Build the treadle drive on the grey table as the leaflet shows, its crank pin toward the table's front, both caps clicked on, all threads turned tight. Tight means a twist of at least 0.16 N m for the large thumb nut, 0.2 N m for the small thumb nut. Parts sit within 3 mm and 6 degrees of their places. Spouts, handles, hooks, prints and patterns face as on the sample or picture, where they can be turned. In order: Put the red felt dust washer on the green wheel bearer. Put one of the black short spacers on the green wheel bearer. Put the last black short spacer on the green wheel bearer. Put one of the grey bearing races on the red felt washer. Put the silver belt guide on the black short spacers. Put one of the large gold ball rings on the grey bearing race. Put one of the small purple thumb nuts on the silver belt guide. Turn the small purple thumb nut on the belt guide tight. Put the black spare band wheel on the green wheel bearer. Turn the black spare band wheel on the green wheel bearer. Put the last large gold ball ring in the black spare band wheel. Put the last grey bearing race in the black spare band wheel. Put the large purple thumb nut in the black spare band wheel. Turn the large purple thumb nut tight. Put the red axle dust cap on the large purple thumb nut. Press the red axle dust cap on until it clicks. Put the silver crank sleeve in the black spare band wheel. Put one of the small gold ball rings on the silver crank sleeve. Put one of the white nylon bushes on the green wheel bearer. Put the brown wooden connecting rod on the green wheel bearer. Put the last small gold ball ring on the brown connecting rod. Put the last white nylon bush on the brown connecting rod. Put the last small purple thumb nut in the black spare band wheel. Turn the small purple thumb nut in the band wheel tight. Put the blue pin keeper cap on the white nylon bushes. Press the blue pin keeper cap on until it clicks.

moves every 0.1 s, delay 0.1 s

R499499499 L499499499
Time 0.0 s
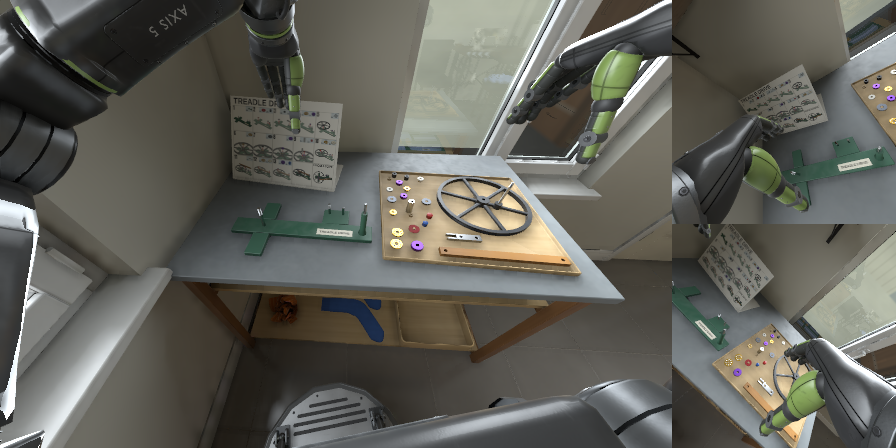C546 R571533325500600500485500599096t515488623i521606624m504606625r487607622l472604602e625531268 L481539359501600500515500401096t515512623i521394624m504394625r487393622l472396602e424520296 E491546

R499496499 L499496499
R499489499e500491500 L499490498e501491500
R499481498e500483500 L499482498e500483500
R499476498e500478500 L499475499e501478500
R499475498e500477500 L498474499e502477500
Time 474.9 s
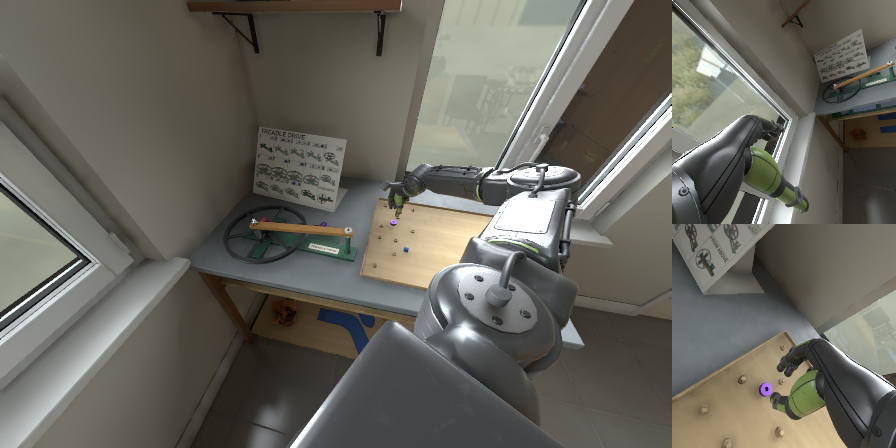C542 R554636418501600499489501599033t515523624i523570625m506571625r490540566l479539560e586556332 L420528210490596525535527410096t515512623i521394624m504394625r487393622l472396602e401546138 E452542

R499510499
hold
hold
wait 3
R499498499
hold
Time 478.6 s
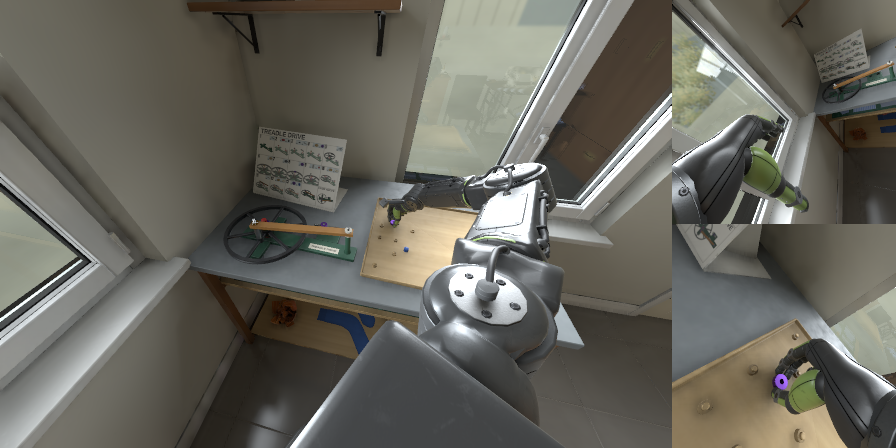C542 R555648418500600500489500599019t516530625i524564626m506564626r490540563l479540557e582557335 L420528210490596525535527410096t515512623i521394624m504394625r487393622l472396602e401546138 E452542

Ri499495498l500500498
R500498499r500500497l500500498
R500495499
R499490500t501511497r500501497l500501498
R499480500
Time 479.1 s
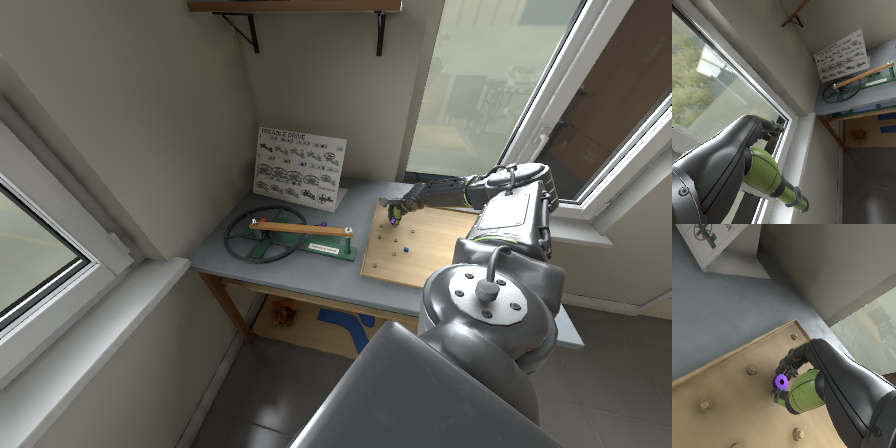C542 R555647418500600500489500599019t516530625i523564625m506563625r490540560l479540554e582557335 L420528210490596525535527410096t515512623i521394624m504394625r487393622l472396602e401546138 E452542

R498471499r500501498l500501498
R495464498
R490461498t500511497r499501498l500501498e511500488
R481468496500498500500e506502493
R472479495499495500500t500513497i499495499e500501499
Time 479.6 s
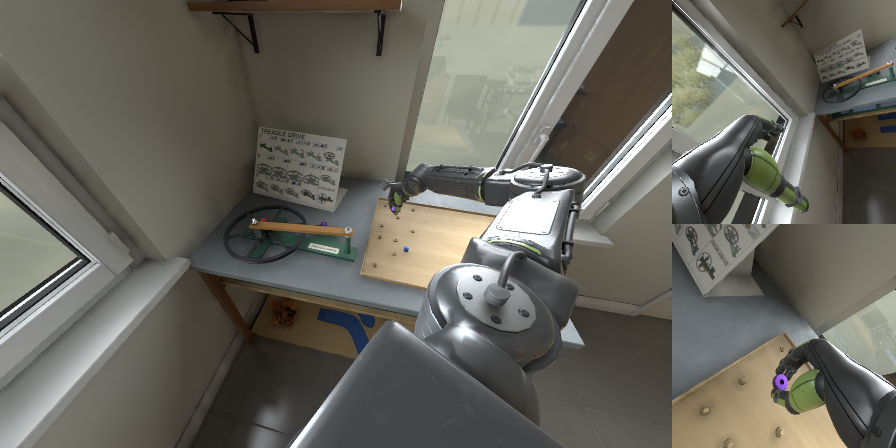C542 R551628417500600501488499599019t516530625i523564625m506563625r490542556l478542551e589555329 L420528210490596525535527410096t515512623i521394624m504394625r487393622l472396602e400545139 E452542

R464487493499491500500t500513496i499494499m500493498r500502499
R458491492500488500500
R452492491500487500500
R449492490500487500500
R448492490500488500500
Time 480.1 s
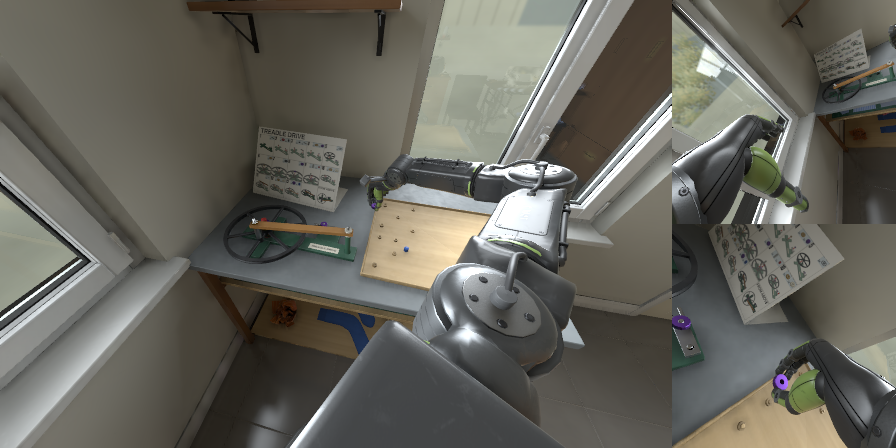C542 R530623413500600500469500595018t515531624i523564625m506564626r490543556l478542551e586555332 L420528210490596525535527410096t515512623i521394624m504394625r487393622l472396602e400545139 E452542

R447492490500488501500
R448492490499488501500
R447491489500487500500
R448491489500487500500e476496517
R449491490500488500500e474495516
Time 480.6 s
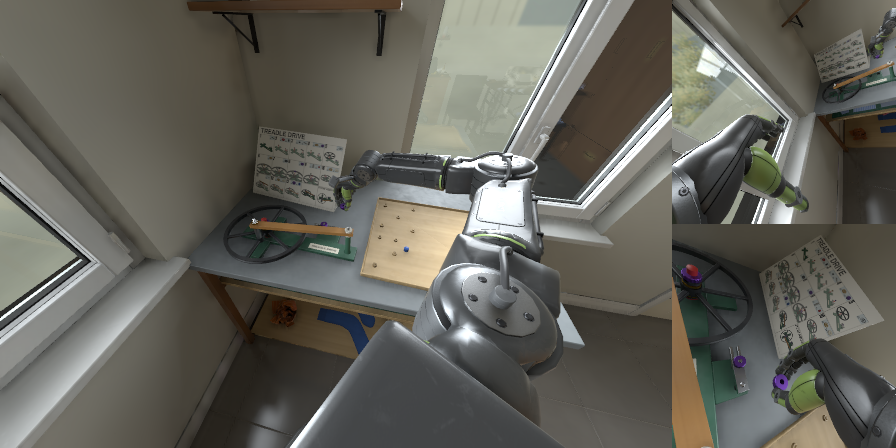C542 R501619407500600500447500585018t515531624i523564625m506564626r490543556l478542551e576555340 L420528210490596525535527410096t515512623i521394624m504394625r487393622l472396602e401545138 E452542

R448491490500488500500e472496515
R448492489500488500500e469497515
R449491490500488501500e467495513 Le498501502
R449491490500488501500
R448491490500488500500
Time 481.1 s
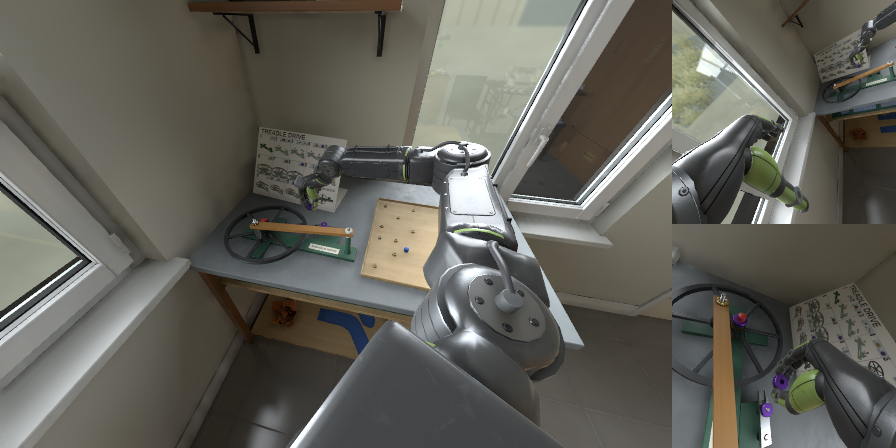C542 R473614401500600500429500570018t515531624i523564625m506564626r490543556l478542551e559552348 L420528210490596525535527410096t515512623i521394624m504394625r487393622l472396602e401545138 E452542

R449491489500488500500
R449491489501488500500
R450491490501488500500
R454492490500489501500
R460493491500491501500
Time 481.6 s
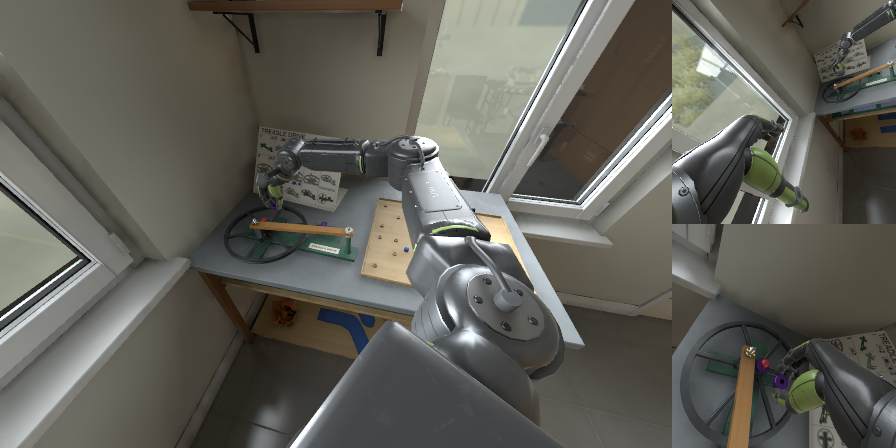C542 R445610395500600500414500552018t515531624i523564625m506564626r490543556l478542551e537552352 L420528210490596525535527410096t515512623i521394624m504394625r487393622l472396602e401545138 E452542

R470494493500493500500e470498499
R481495495500495500500
R491496498
hold
R501499500
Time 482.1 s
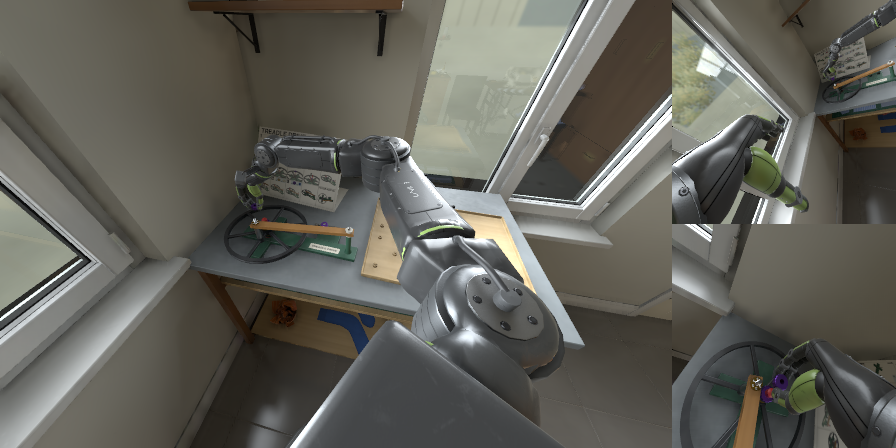C542 R433608392500600500410500543018t515531624i523564625m506564626r490543556l478542551e524552352 L420528210490596525535527410096t515512623i521394624m504394625r487393622l472396602e401545138 E452542

hold
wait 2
R502499500
R503499500
hold
hold
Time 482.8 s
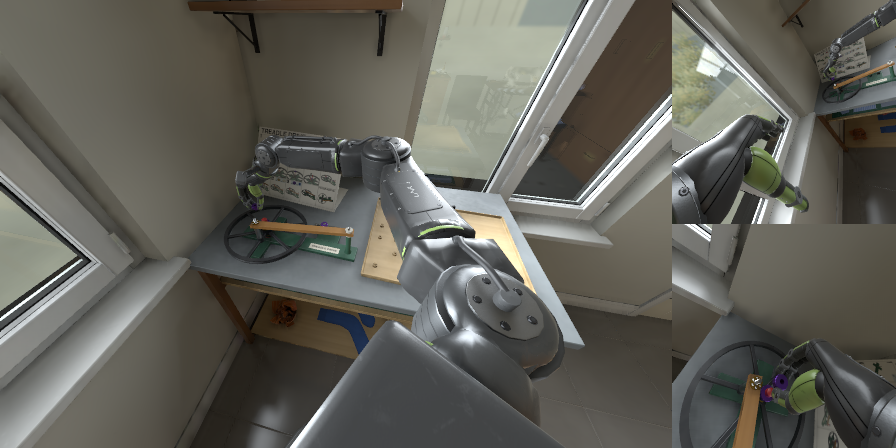C542 R433608392500600500410500543018t515531624i523564625m506564626r490543556l478542551e524552352 L420528210490596525535527410096t515512623i521394624m504394625r487393622l472396602e401545138 E452542

Rm500492497
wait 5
R499502494
R498505488501500501500
R497506486501499502500
R497506487
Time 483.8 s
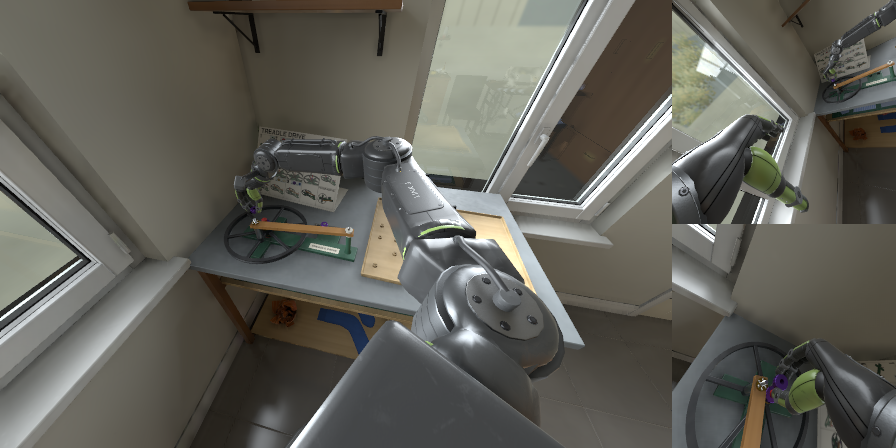C542 R432610389498600501410498543018t515530624i523563625m506564626r490543556l478542551e526552352 L420528210490596525535527410096t515512623i521394624m504394625r487393622l472396602e401545138 E452542

R499507492
R500508497
R500505500
R499501501
R500499501
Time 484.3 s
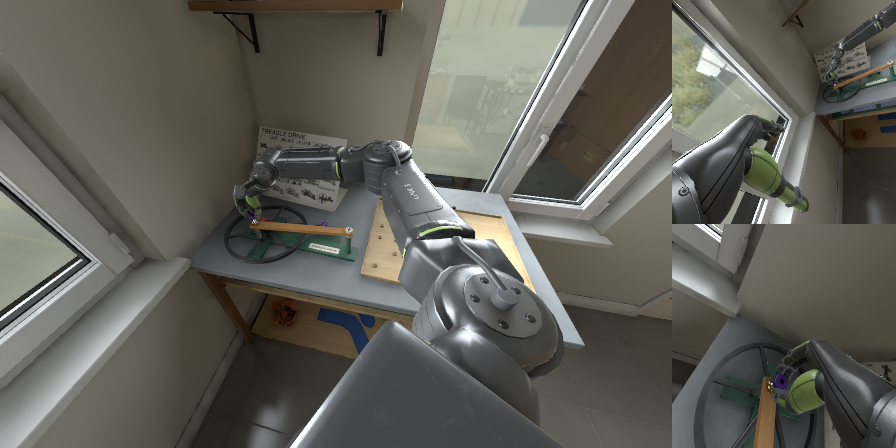C542 R431614387498600501410498543018t515530624i523563625m506564626r490543556l478542551e526554352 L420528210490596525535527410096t515512623i521394624m504394625r487393622l472396602e401545138 E452542

R502500501
hold
R503499500
R502499499501500500500
R501500498
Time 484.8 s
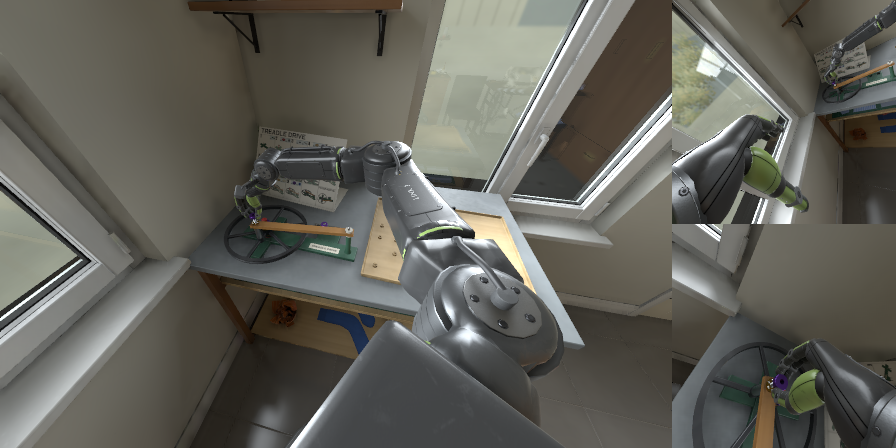C542 R432614387498600501410498543018t515530624i523563625m506564626r490543556l478542551e526554352 L420528210490596525535527410096t515512623i521394624m504394625r487393622l472396602e401545138 E452542

R500500498
R499500498
R499500499
R499499500
R500499501
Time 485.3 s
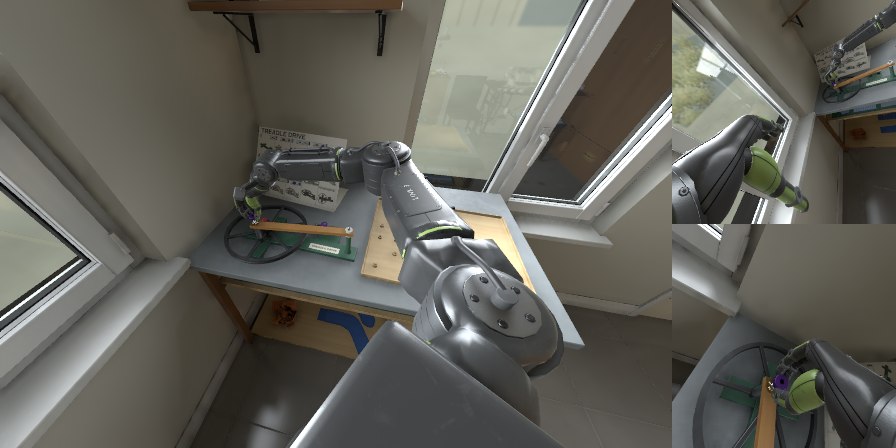C542 R431614387498600501410498543018t515530624i523563625m506563626r490543556l478542551e525554352 L420528210490596525535527410096t515512623i521394624m504394625r487393622l472396602e401545138 E452542

R501499501
R502499500
R502500500
R502501499
R502501498
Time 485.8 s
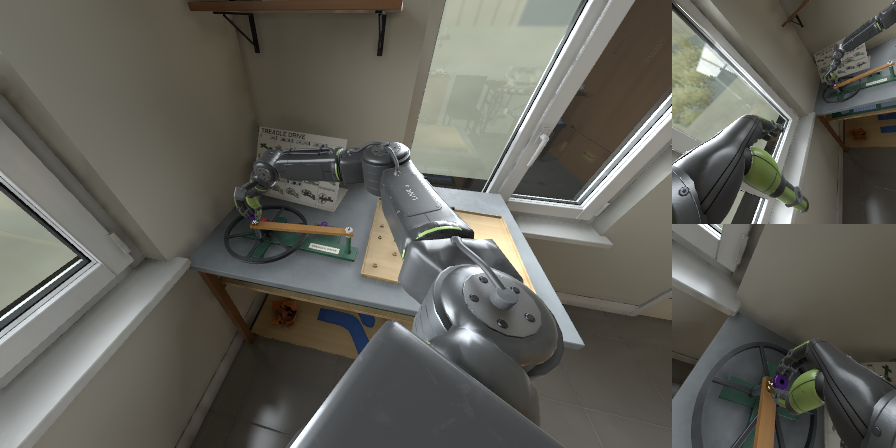C542 R431615387498600501410498543018t515530624i523563625m506563626r490543556l478542551e525555352 L420528210490596525535527410096t515512623i521394624m504394625r487393622l472396602e401545138 E452542

Rt501512497i499493497m500492496
hold
hold
hold
R501502499i499495499m500494498
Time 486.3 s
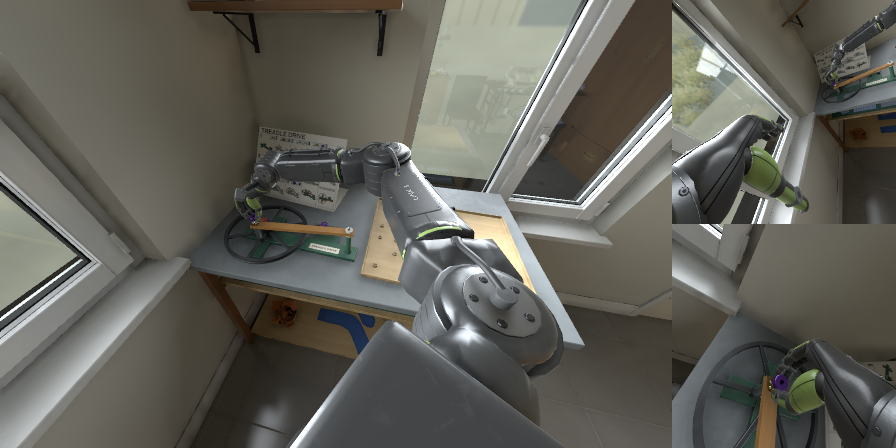C542 R431615387498600501410498543018t515529625i523562624m506562625r490543556l478542551e525555352 L420528210490596525535527410096t515512623i521394624m504394625r487393622l472396602e401545138 E452542

R501505499
hold
hold
Rt501514496i499494498m500492497
hold
R500499500500503500500
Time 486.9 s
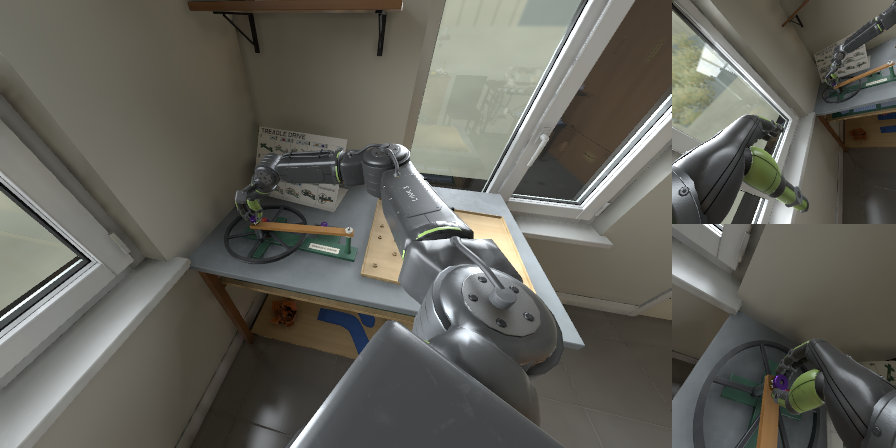C542 R431617387498600501410498543018t515530625i523563625m506563625r490543556l478542551e525555352 L420528210490596525535527410096t515512623i521394624m504394625r487393622l472396602e401545138 E452542

R500499499500514501500e499493500
R501499499499525501500
R500499499499533501500t502514496
R500499499499538501500i499493498e482494498
R500499498500537501500 Le499500501
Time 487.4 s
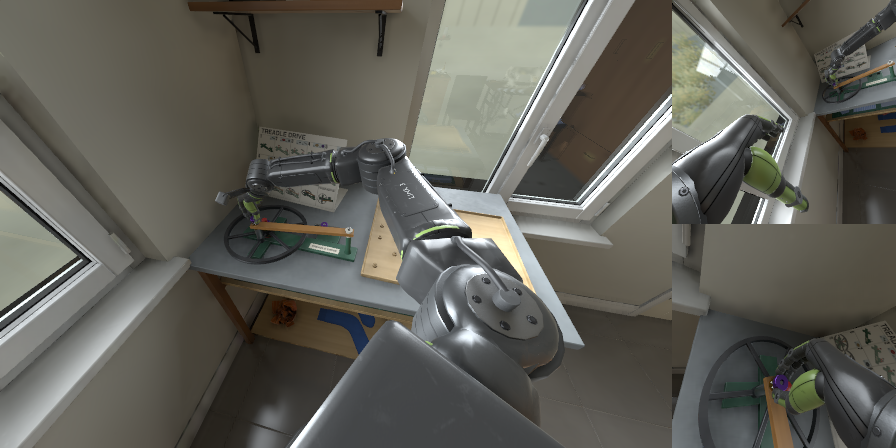C542 R431617387498600501434498575018t514530624i523563625m506563625r490543556l478542551e523553352 L420528210490596525535527410096t515512623i521394624m504394625r487393622l472396602e402546138 E452542

R500498498500531501500
R500498498500519500500
hold
hold
hold
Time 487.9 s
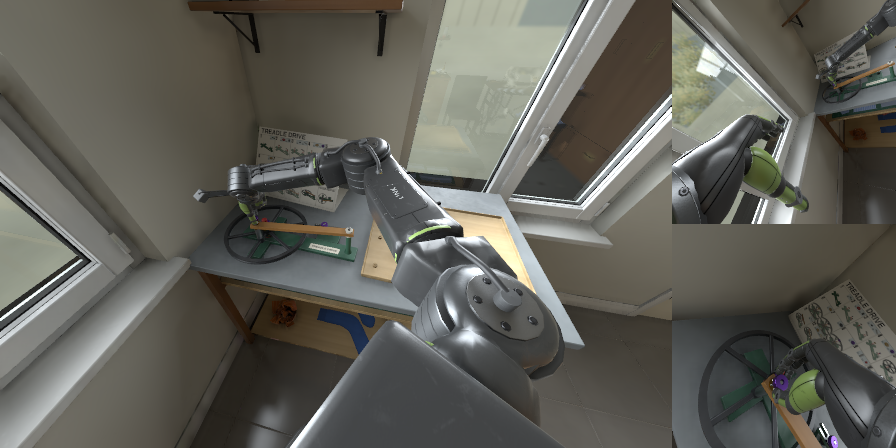C542 R431617387498600502467498594018t514530624i523563625m506564625r490543556l478542551e516552350 L420528210490596525535527410096t515512623i521394624m504394625r487393622l472396602e402546138 E452542

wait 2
Rt502507498i500497499m500495498
Rt501500500i500500501m500499500
Rt500498500i500502500m500502500
Rt500496500i500504500m500504500
Rt500489499i500511499m500510499r500499502l500499501
R501499500t500490500i500512500m500510499r500496504l501497503
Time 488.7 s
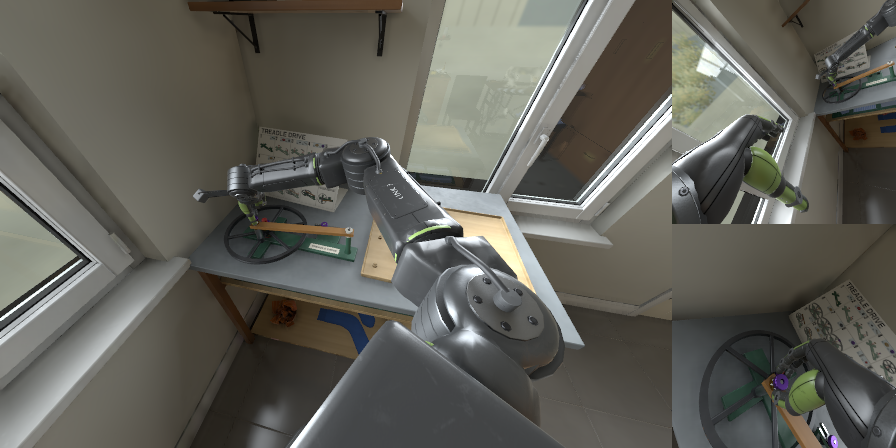C542 R431617387498600502467498594028t514526624i524568625m506569626r490543556l478542551e515552350 L420528210490596525535527410096t515512623i521394624m504394625r487393622l472396602e401546138 E452542

Rt501493500i500507500m500508499r500499505l500499504
Rt501498500i500501500m500502500r500499503l500499503
Rm500499500r500500506l500499506
hold
R494499496499500500500r500499505
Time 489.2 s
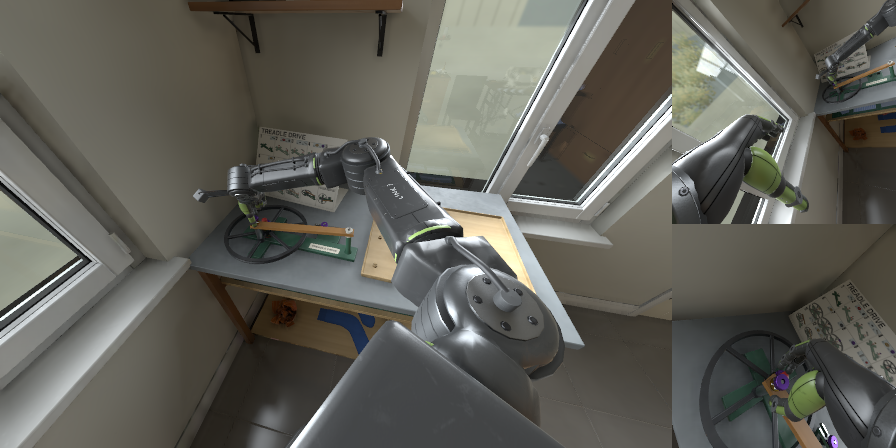C542 R431617387498600501467498594041t515519624i524575625m506575625r490540564l478539558e515552350 L420528210490596525535527410096t515512623i521394624m504394625r487393622l472396602e401546138 E452542

R480498489498500499500r500500502e478499494
R484498484499496499500e485496496
R506498485500489499500
R526499494500483500500l501500500
R534499508500482500500
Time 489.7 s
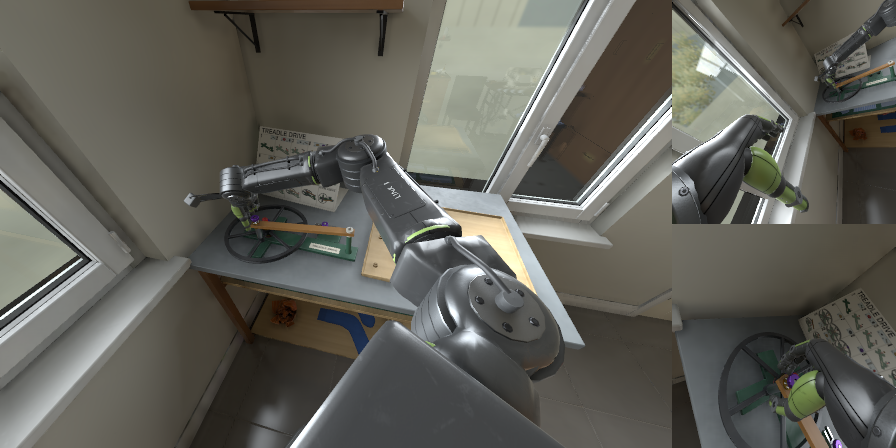C542 R429616381500600500456500590041t515519624i524574625m506576625r490540566l478539559e514550350 L420528210490596525535527410096t515512623i521394624m504394625r487393622l472396602e402545139 E452542

R531501522499483499500
R521502529499483499500m497488498
R502502526500482500500i498493500m499492499
R479499517500482501500m500498500
R469499501500483500500i500499500m500501500
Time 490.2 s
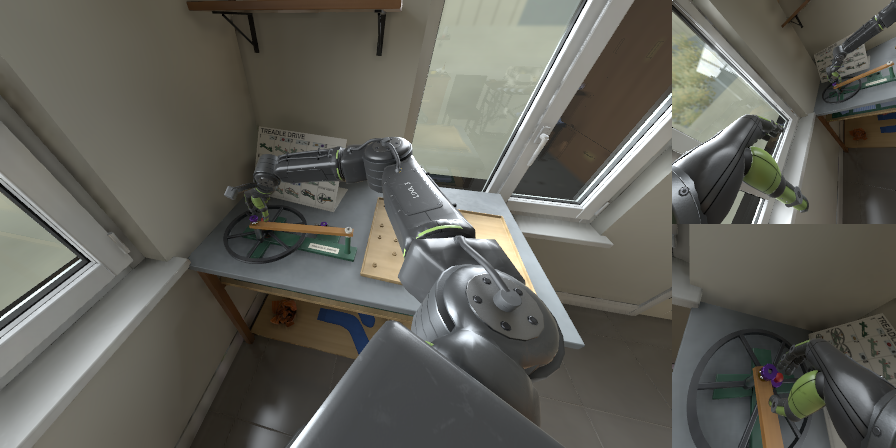C542 R433617392499600499425500567039t515519624i524574625m506572625r490540566l479539559e522553352 L420528210490596525535527410096t515512623i521394624m504394625r487393622l472396602e400545138 E452542

R471500483501482500500e480502498
R486499471501483500500i500501500m500501500
R503498467500486501500t505506500
R519498478500491500500 L502499499
R525498494500496500500t500501500
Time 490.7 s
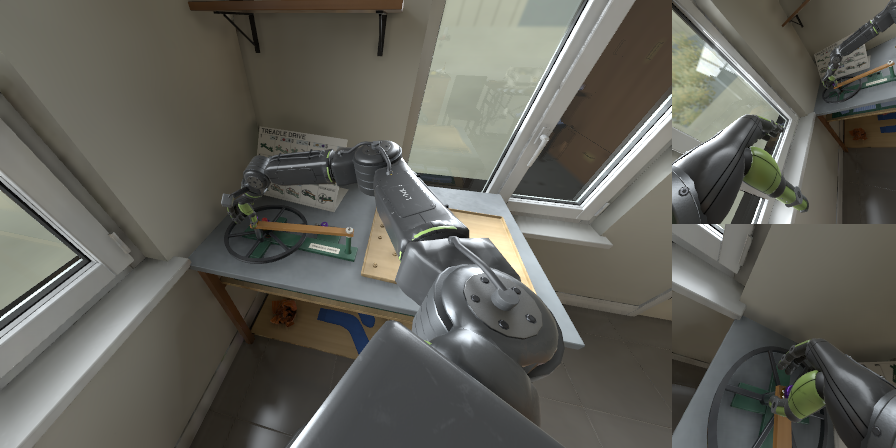C542 R428617381500600499411500545040t515519624i524574625m506574625r490540566l479539559e521554352 L420528210490596525535527410096t515512623i521394624m504394625r487393622l472396602e402545139 E452542

R525499510
R520500523
R514502531m499497500
R506503531m498491499
R493502522
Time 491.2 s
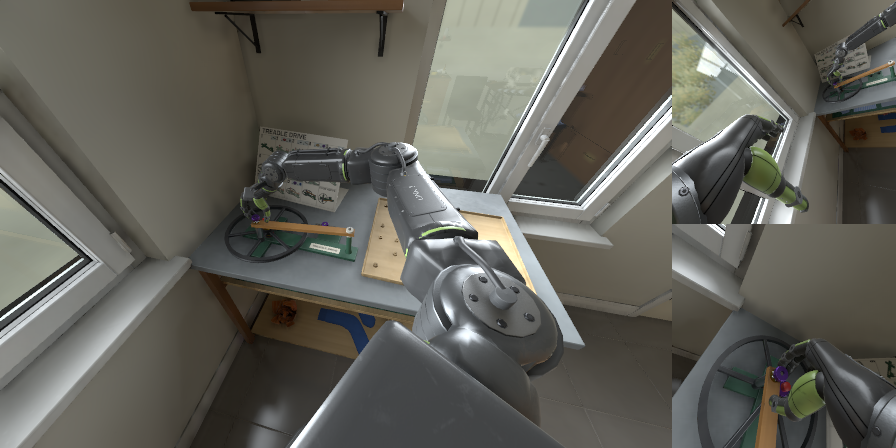C542 R436617391500600499409500542041t515520624i524577626m506575625r490540566l479539559e528556352 L420528210490596525535527410096t515512623i521394624m504394625r487393622l472396602e402546139 E452542

R478499507i500497500m500499500
R473499491i500499500m500501500e475498496
R477499478e487493497
R490498470
R504497467t506505500
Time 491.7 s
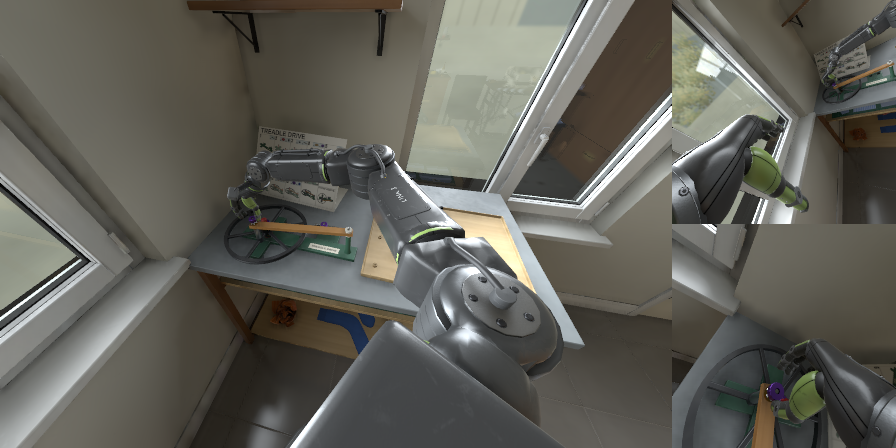C542 R426617387500600499410501543045t510514624i524574626m506574625r490540566l479539559e518555351 L420528210490596525535527410096t515512623i521394624m504394625r487393622l472396602e401545138 E452542

R518498478
R524499494t501501500
R524500511
R520500524
R515501531
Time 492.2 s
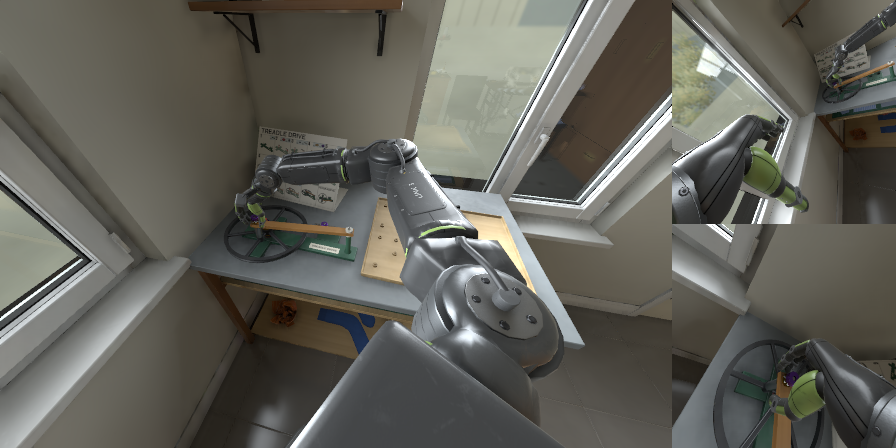C542 R434616383499600499409499542042t515520624i524574626m508579626r490540566l479539559e528553353 L420528210490596525535527410096t515512623i521394624m504394625r487393622l472396602e401545139 E452542

R506502531m498491499
R493502522e479502498
R478500508m500499500
R472497492
R477498477
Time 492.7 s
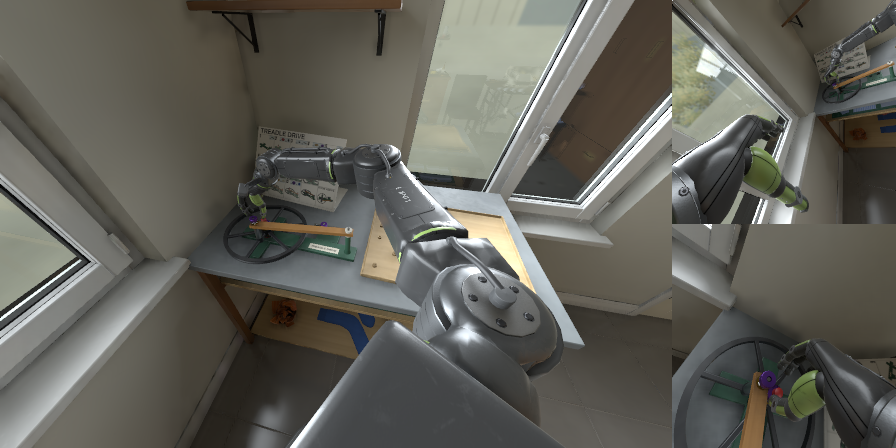C542 R428617391500600499410500543041t514518624i524574626m506574625r490540566l479539559e518555351 L420528210490596525535527410096t515512623i521394624m504394625r487393622l472396602e401545138 E452542

R490498470
R504498467
R518499479t503504500
R525499494t501501500e524495503
R524500510e519497501
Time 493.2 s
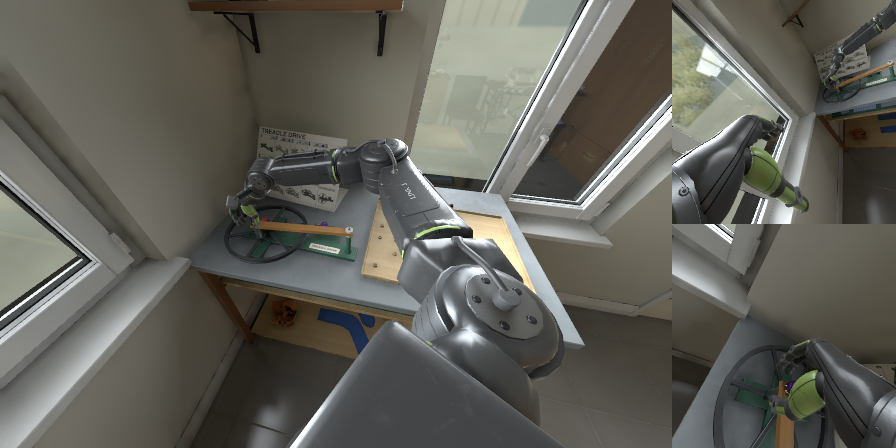C542 R431617380500600500410500543040t515519624i524574626m506574625r490540566l479539559e524553352 L420528210490596525535527410096t515512623i521394624m504394625r487393622l472396602e401546139 E452542

R520500523
R514501531
R506502532m498492499
R493502523m499493498
R478499508m500499499
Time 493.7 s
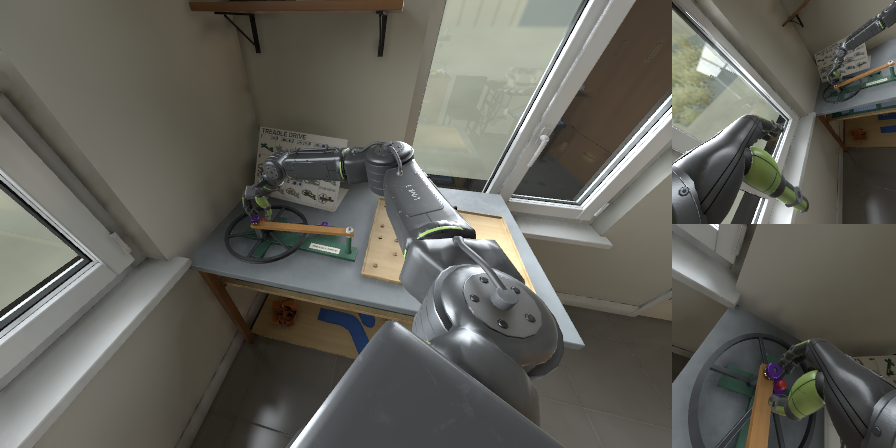C542 R434617393500600499410500543040t516520624i524575626m506574625r490540566l479539559e524555352 L420528210490596525535527410096t515512623i521394624m504394625r487393622l472396602e401546138 E452542

R473498491
R477498477m500501501
R490498470m500501501e501491501
R504498467e515487502
R518499478
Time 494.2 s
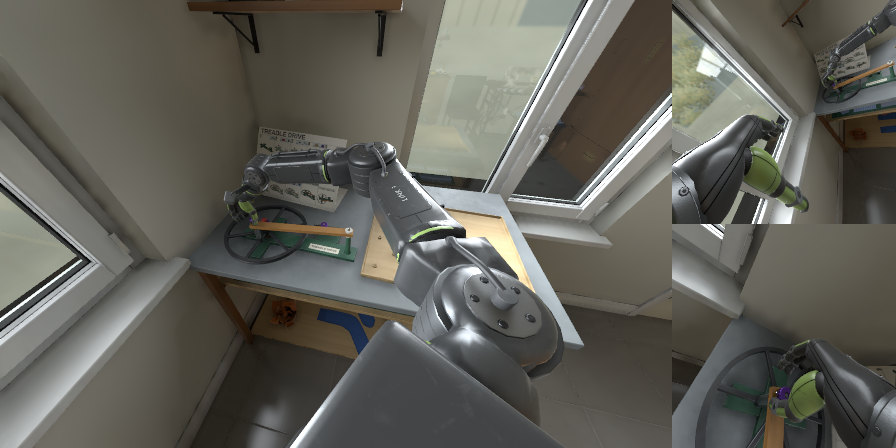C542 R427618382500600500410500543041t515518624i524574626m506574625r490540566l479539559e521552352 L420529210490596525535527410096t515512623i521394624m504394625r487393622l472396602e402546138 E452542

R524500494t500501500
R524499511
R520500523
R514501531
R506502532m498491498
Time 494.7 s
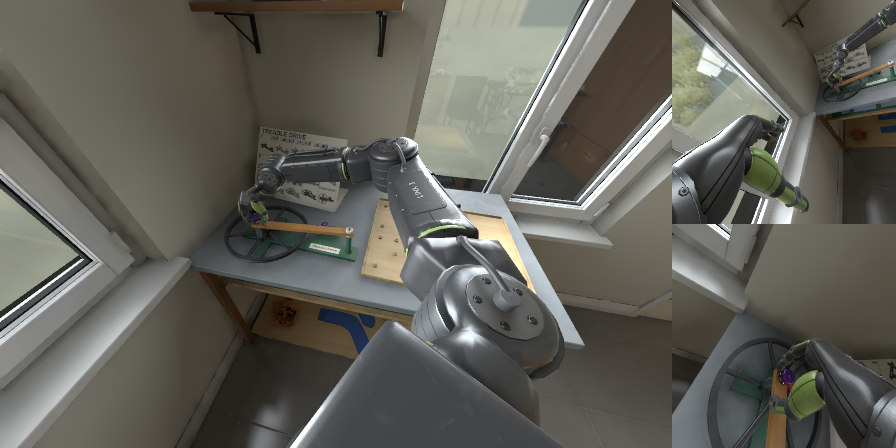C542 R436617388499600499409500542044t515519624i525578626m507579626r490540566l479539559e529553353 L420528210490596525535527410096t515512623i521394624m504394625r487393622l472396602e402546139 E452542

R493502522
R478500508
R472498492m500501500e473498496
R477498478
R492497476
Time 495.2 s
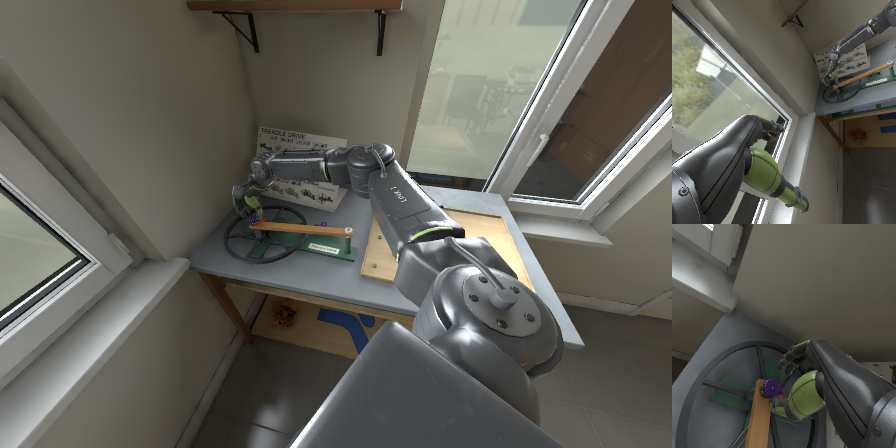C542 R427618389500600499410501543044t510515624i524574626m506574625r490540566l479539559e517554351 L420528210490596525535527410096t515512623i521394624m504394625r487393622l472396602e401546138 E452542

R509498483t506505500
R516498494
R510500499t501501500
R503499500
hold
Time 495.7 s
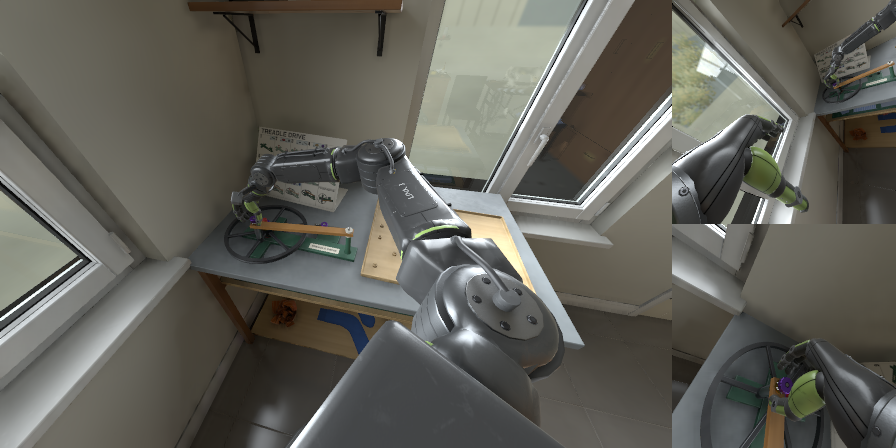C542 R430618385500600499410500543040t515519624i524574626m506575625r490540566l479539559e523553352 L420528210490596525535527410096t515512623i521394624m504394625r487393622l472396602e401546138 E452542

hold
hold
hold
hold
hold
R498500490
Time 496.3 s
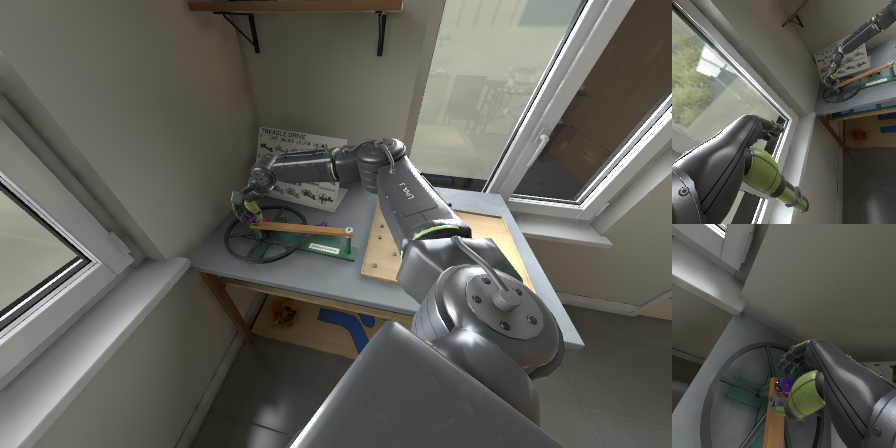C542 R430617385500600499410500543040t515519624i524574626m506575625r490540566l479539559e523553352 L420528210490596525535527410096t515512623i521394624m504394625r487393622l472396602e401546138 E452542

R498500481501500501500
R508499488
R520498503
R522499517e513499501
R518500527500500499500
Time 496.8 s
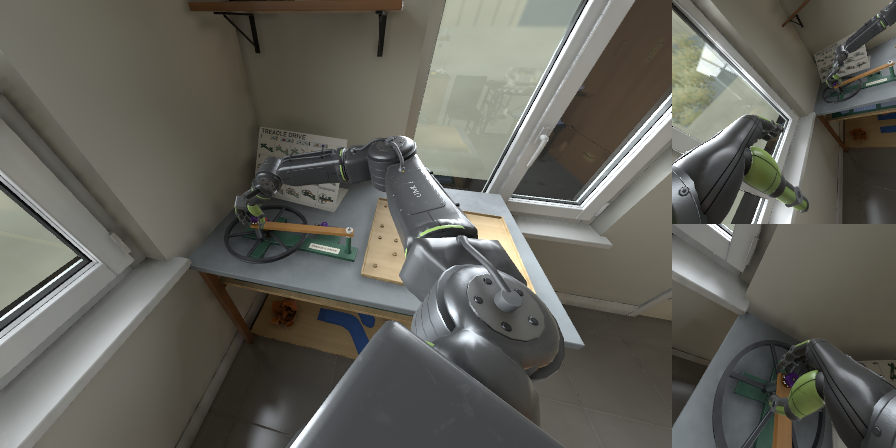C542 R434617382499600500409499542042t515519624i524574626m507578625r490540566l479539559e528552353 L420528210490596525535527410096t515512623i521394624m504394625r487393622l472396602e401546139 E452542

R510502531m498492499
R500502527m498490499
R485500515i498494499m500497500
R472499500i500499500m500501500
R473498484
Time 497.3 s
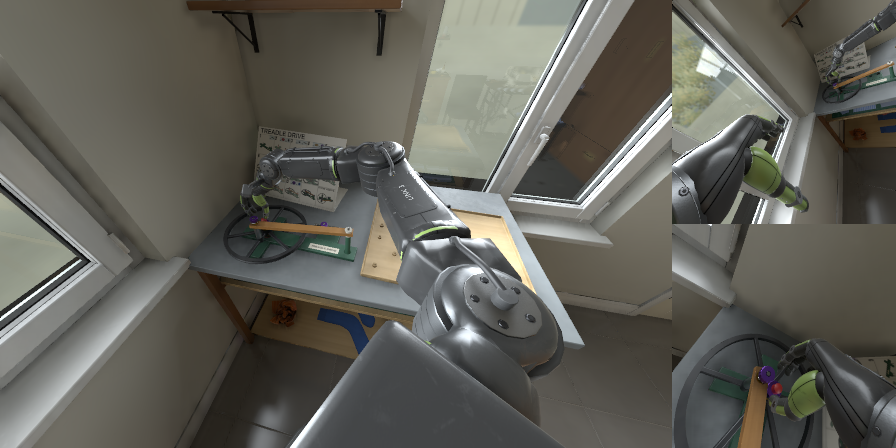C542 R431618393499600500410500543039t515519624i523574625m506573625r490540566l479539559e522554351 L420528210490596525535527410096t515512623i521394624m504394625r487393622l472396602e401545138 E452542

R483499473
R498498468e510488501
R511498470t506506500e519487503
R522499486t502502500e524492503
R525500502t500501500
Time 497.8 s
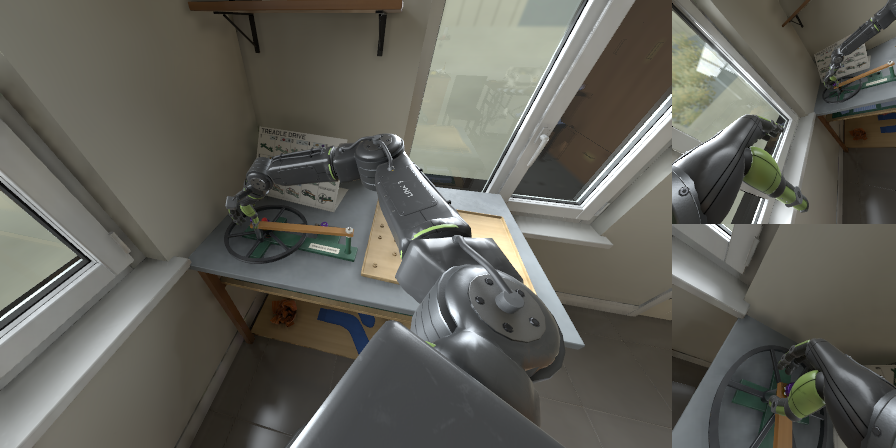C542 R431618381500600501410500543040t516519624i524574626m506575625r490540566l479539559e525550352 L420528210490596525535527410096t515512623i521394624m504394625r487393622l472396602e401546139 E452542

R522499517
R518501528t499500500
R511501532m499493499
R500501528m499491499
R485500515i498494499m500497500
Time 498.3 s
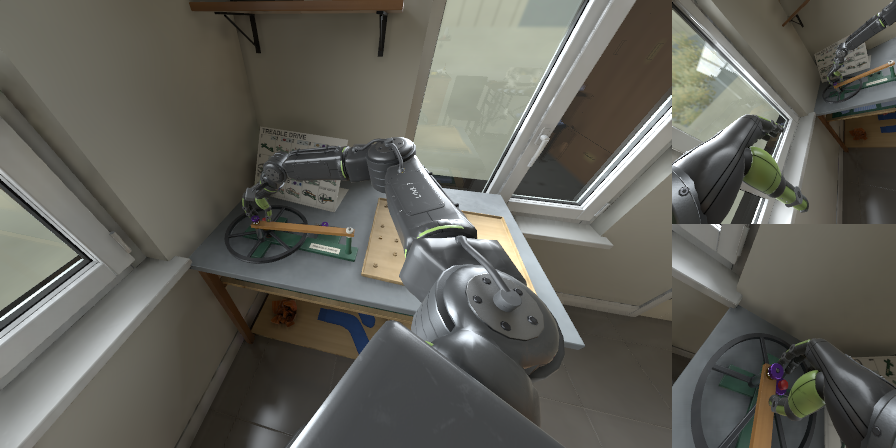C542 R436618393500600500410500543040t515519624i524575626m506574625r490540566l479539559e526553352 L420528210490596525535527410096t515512623i521394624m504394625r487393622l472396602e401546138 E452542

R472499499i499499500m500500501
R473498484m500501500e478497497
R483499473m500501500e492489498
R498498468t504502500e510487501
R511498470t507506500
